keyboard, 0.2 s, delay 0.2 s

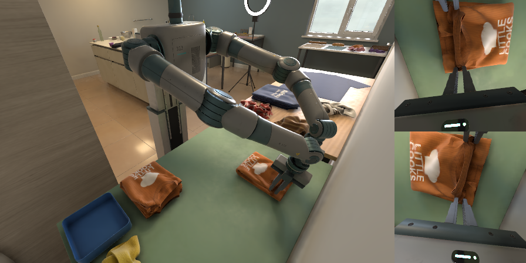R 307 657 495, -17 97 17, 72 24 -65, 14. L 421 657 618, -17 97 17, -72 -24 65, 14. Base. Camera 699, -2 57 82, 100 4 0

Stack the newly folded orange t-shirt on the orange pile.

R> d5 r1 s5 k1 L> d6 r1 s6 k1 l1
